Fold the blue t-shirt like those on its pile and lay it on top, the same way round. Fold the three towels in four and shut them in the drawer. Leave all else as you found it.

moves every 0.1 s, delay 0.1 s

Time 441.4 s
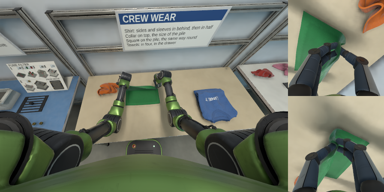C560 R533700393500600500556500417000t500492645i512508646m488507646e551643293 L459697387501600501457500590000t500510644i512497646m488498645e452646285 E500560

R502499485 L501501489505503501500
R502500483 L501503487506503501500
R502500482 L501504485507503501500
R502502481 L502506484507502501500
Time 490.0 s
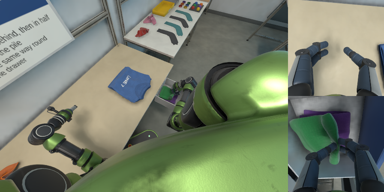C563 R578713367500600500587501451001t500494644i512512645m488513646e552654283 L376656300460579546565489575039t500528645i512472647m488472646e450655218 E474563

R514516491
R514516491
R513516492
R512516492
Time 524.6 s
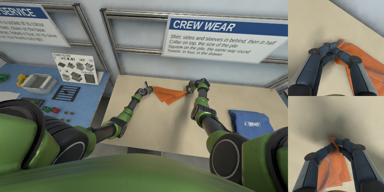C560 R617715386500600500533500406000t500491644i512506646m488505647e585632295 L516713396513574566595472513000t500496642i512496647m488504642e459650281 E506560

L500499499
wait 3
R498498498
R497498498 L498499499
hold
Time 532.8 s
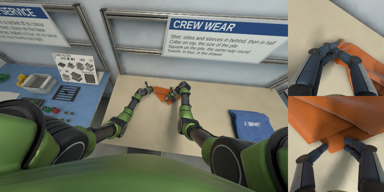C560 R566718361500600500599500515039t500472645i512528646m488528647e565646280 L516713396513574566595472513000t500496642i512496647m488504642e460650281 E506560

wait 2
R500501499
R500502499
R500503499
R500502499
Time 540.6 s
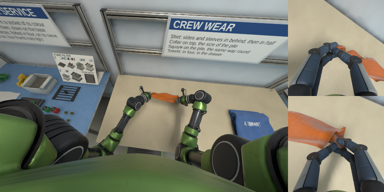C560 R576678344507586550596480520000t500496644i512510646m488498643e559656245 L506675356508574567594472520000t500496642i512496647m488504642e442655243 E506560

R506484484507499498500 L496489475500499500500
R504488488505499498500 L497492481
R502492491504499499500 L498494487
R501494495 L499496492
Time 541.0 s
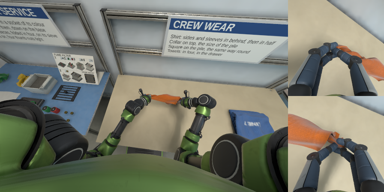C560 R578673339509582557595476520000t500496644i512510646m488498643e556656239 L505672348507574567594472521000t500496642i512496647m488504642e438654237 E506560

Li500528483
hold
hold
hold
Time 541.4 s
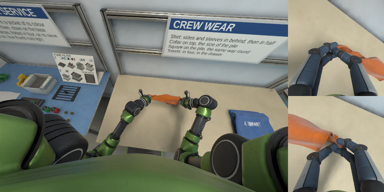C560 R579672339509581558595476520000t500496644i512510646m488498643e556656238 L505671347507574567594472521000t500496642i512496647m488504642e437654236 E506560

R500497499 L499497499
R500492499e500492500 L499492499e500492500
R500483499e500484500 L499484499e500483500
R500475499e500476500 L499475499e500476500
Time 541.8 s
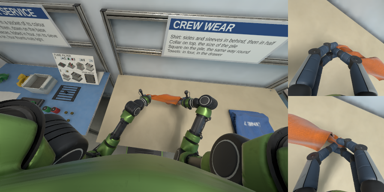C560 R579671339509581558595476520000t500496644i512510646m488498643e556656238 L505671347507574567594472521000t500496642i512496647m488504642e437655236 E506560

R500468498e501473502 L499468498e500473501
R500467498e501473502 L499467498e501473501
R500469499e501473502 L500469499e501473501
R500472499e501473501 L500472499e501473501
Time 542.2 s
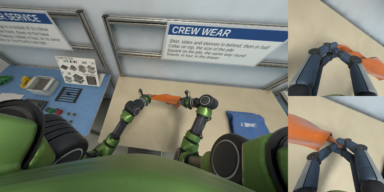C560 R579670339509581558595476520000t500496644i512510646m488498643e556657239 L505670347507574567594472521000t500496642i512496647m488504642e437655236 E506560

R500473499e500473500 L500473499e500473501
R500473499e500473500 L499473499e500473500
R499472499e500473500 L499473499e500473500
R499472499e500473500 L499473499e500473500
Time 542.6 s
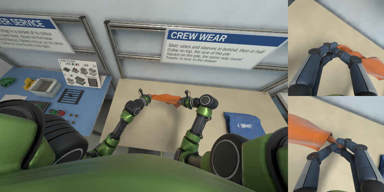C560 R579670339509581558595476520000t500496644i512510646m488498643e556657239 L505670347507574567594472521000t500496642i512496647m488504642e437655236 E506560

R499472499e500473500 L499473499e500473500
R500473499e500473500 L499473499e500473500
R500476499e499473499 L500476499e499473500
R500482499e499476497 L500482499e499476499
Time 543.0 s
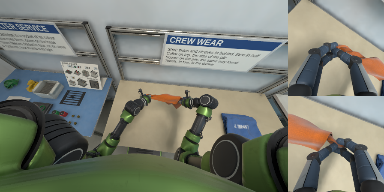C560 R579670339509581558595476520000t500496644i512510646m488498643e556657239 L505670347507574567594472521000t500496642i512496647m488504642e437655236 E506560

hold
hold
hold
hold
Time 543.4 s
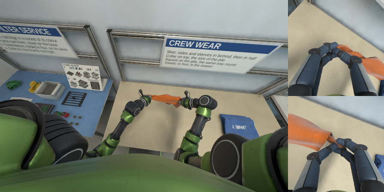C560 R579672339509581558595476520000t500496644i512510646m488498643e556656238 L505672347507574567594472521000t500496642i512496647m488504642e437654236 E506560

hold
hold
hold
hold
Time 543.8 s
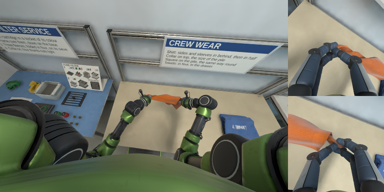C560 R579672339509581558595476520000t500496644i512510646m488498643e556656238 L505671347507574567594472521000t500496642i512496647m488504642e437654236 E506560

hold
hold
hold
hold
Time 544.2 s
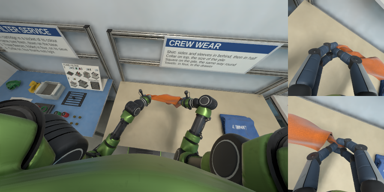C560 R579672339509581558595476520000t500496644i512510646m488498643e556656238 L505671347507574567594472521000t500496642i512496647m488504642e437654236 E506560

hold
hold
hold
hold
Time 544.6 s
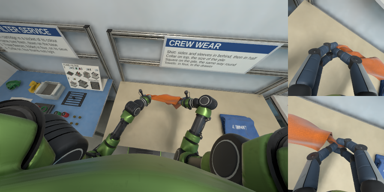C560 R579672339509581558595476520000t500496644i512510646m488498643e556656238 L505671347507574567594472521000t500496642i512496647m488504642e437654236 E506560

hold
hold
hold
hold
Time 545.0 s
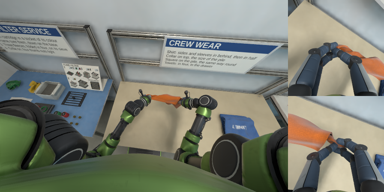C560 R579672339509581558595476520000t500496644i512510646m488498643e556656238 L505671347507574567594472521000t500496642i512496647m488504642e437654236 E506560

hold
hold
L499499498
hold
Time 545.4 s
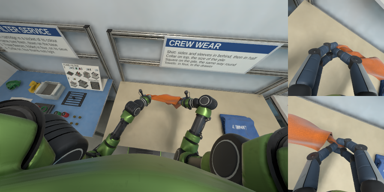C560 R579672339509581558595476520000t500496644i512510646m488498643e556656238 L505671347507574567594472521000t500496642i512496647m488504642e437654236 E506560

hold
hold
hold
hold
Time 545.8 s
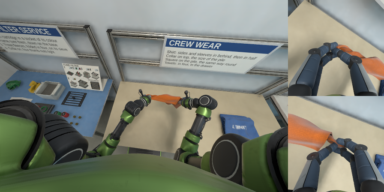C560 R579672339509581558595476520000t500496644i512510646m488498643e556656238 L505671347507574567594472521000t500496642i512496647m488504642e437654236 E506560

hold
hold
hold
R500502501 L500502501
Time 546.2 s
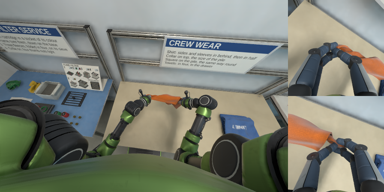C560 R579672339509581558595476520000t500496644i512510646m488498643e556656238 L505671347507574567594472521000t500496642i512496647m488504642e437654236 E506560

R500506503499500500500 L500506504499499500500
R500513508498501500500 L500513508
R500520511498501500500 L501520511498499500500
R500529513497501501500 L501529512498500500500
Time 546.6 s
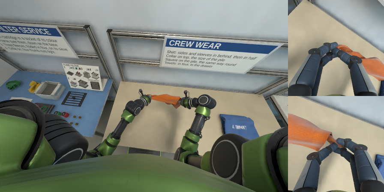C560 R579675341509582557595476520000t500496644i512510646m488498643e556656239 L505674349507575566593472522000t500496642i512496647m488504642e437654237 E506560

R501536511496501501500 L501537510497500500500
R500542504495502501500 L500542504496500501500
R499545495493503502500 L499545495494501501500
R497545485492503503500 L498545485492501502500
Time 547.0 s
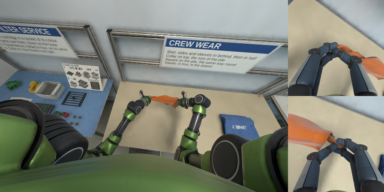C560 R579687344509584553596478519000t500496644i512510646m488498643e557656241 L505686351506577563594473523000t500496642i512496647m488504642e439655239 E506560

R497543478492503503500 L498543478492502502500
R496541473492503503500 L498542473491502502500
R496540471492503503500 L498540471491502502500
R496540470491503503500 L498540471491502502500
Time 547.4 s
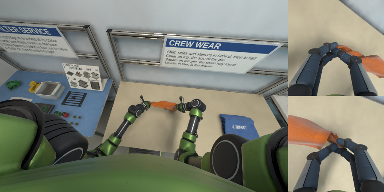C560 R578702337507589544597483518000t500496644i512510646m488498643e556656238 L505701345506583556595478524000t500496642i512496647m488504642e438654238 E506560

R497540470491504503500 L498540470491502502500
R497539469490504503500 L498539469491502502500
R497538468490505503500 L497537468491503502500
R496537466490505503500 L497537466491503502500
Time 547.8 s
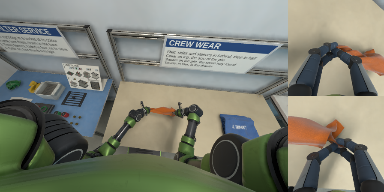C560 R577715327506594534598488515000t500496644i512509646m488498643e554655234 L504714335505588547596482523000t500496642i512496647m488504642e436654235 E506560

R496536465490505503500 L497536465491503502500
R496534464490505503500 L497534464490503502500
R496533463489505503500 L497533463490504502500
R496532462489505503500 L497532462490504503500
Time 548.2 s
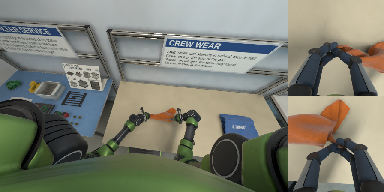C560 R576727316504597523599493510000t500496644i512509646m488498643e552655230 L504726324504593537597487522000t500496642i512496647m488504642e434653234 E506560

R496532462489506503500 L497532462490505503500
R496531463490506503500 L497531463491505502500
R496531466491506502500 L498531466491504502500
R497530474493505501500 L498529473493503501500
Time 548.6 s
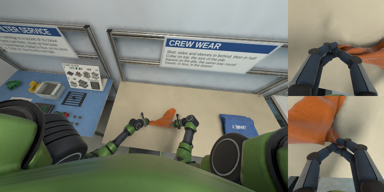C560 R575738303502599511600498504000t500496644i512509646m488498643e550655228 L503737311503596527598492518000t500496642i512496647m488504642e431653233 E506560

R498528483495504501500 L499527482495502501500
R499523491 L500522490
R500517496 L500517496498501500500
R500510498 L500510499
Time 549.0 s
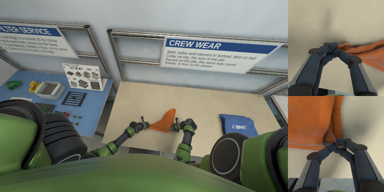C560 R574747298501600505600499500000t500496644i512509646m488498643e549655229 L503746305502598521599494516000t500496642i512496647m488504642e431653235 E506560

hold
hold
hold
hold
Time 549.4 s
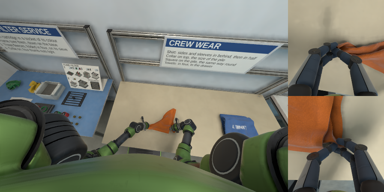C560 R574749297501600505600499500000t500496644i512509646m488498643e550655229 L502748305502598521599494515000t500496642i512496647m488504642e432653235 E506560

hold
hold
L501500500
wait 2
L500500499
hold
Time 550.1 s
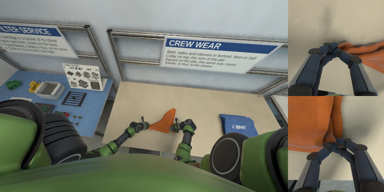C560 R574749297501600505600499500000t500496644i512509646m488498643e550655229 L503748305502598521599494515000t500496642i512496647m488504642e432653236 E506560

hold
R500500501
R501501503
R503503506500499500500 L500500499
R504503509 L501500499
R504503513500498500500 L501501499
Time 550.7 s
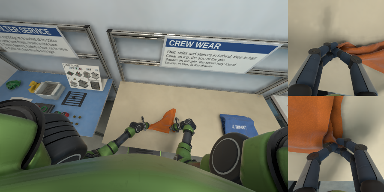C560 R575750299501600505600499501000t500496644i512509646m488498643e550655230 L503748305502598521599494515000t500496642i512496647m488504642e432653236 E506560

R504503516500497500500 L501501500
R504503519500496500500 L501501500
R503502520500496500500 L502501500
R502501520500496500500
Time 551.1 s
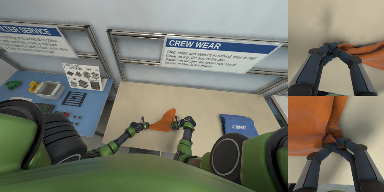C560 R576751304501600505600499504000t500496644i512509646m488498643e554656235 L503749305502598521599494515000t500496642i512496647m488504642e433653236 E506560

R502500519500496500500 L501501499
R502500517500496500500 L501501499
R502499515
R501499511500498500500
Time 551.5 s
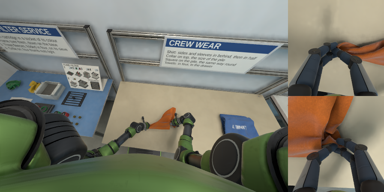C560 R577751311501600505600499509000t500496644i512509646m488498643e557656241 L504749305502598521599494515000t500496642i512496647m488504642e433653236 E506560

R501499508
hold
hold
hold
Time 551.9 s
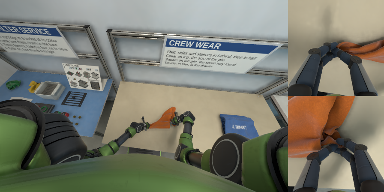C560 R577751313500600505600499510000t500496644i512509646m488498643e559656244 L504749305502598521599494515000t500496642i512496647m488504642e433654236 E506560

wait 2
R501500499t500529479
R503500499t500518488i500484492m500494495
R504499499t500495498i500503499m500513502
R504499499t500478501i500516501m500522503
R504499499t500475503i500519502m500523504
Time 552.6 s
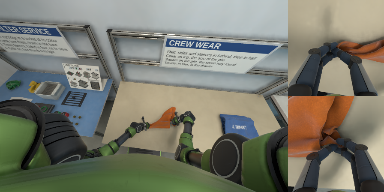C560 R577751313500600505599499510000t500495644i512509645m488500643e559656244 L504749305502598521599494515000t500496642i512496647m488504642e433653237 E506560

R504499499t500476502i500518501m500519502
R504499499t500490501i500509500m500511501
R504499499t500499500i500502500
R504499499
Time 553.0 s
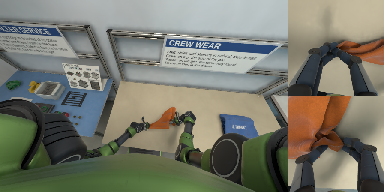C560 R579751313500600505600499510040t500469645i512528646m488525646e559656245 L504749305502598521599494515000t500496642i512496647m488504642e433653236 E506560

R504499499
R504499499i500499500
R503499499
R503499498
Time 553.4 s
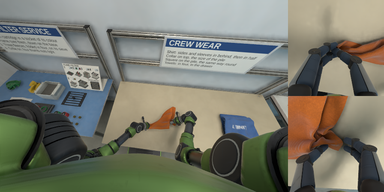C560 R581751313500600505599499510039t500471645i512528647m488527646e560656245 L504749305502598521599494515000t500496642i512496647m488504642e433653236 E506560

R503498498
R502495498
R501492498
R499486498
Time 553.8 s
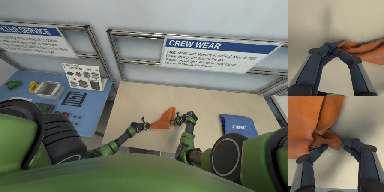C560 R582750313500600505600499510039t500471645i512527647m488527646e560656245 L504749305502598521599494515000t500496642i512496647m488504642e433653236 E506560

R498480497
R493475494499500499500
R486473490498501500500
R477477488497503500500
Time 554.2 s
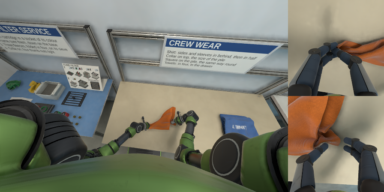C560 R581745312501600505600499510039t500471645i512527647m488527646e558656242 L504749305502598521599494515000t500496642i512496647m488504642e433653236 E506560

R469483486497504501500
R464491487498505501500
R463497488498506501500
R466501490499506500500
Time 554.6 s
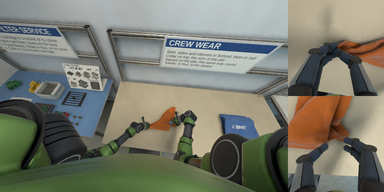C560 R574739309501600502600499507039t500471645i512527647m488527646e554655235 L504749305502598521599494515000t500496642i512496647m488504642e433653237 E506560

R472502492499506500500
R479503495
R485503496500503501500
R491502498
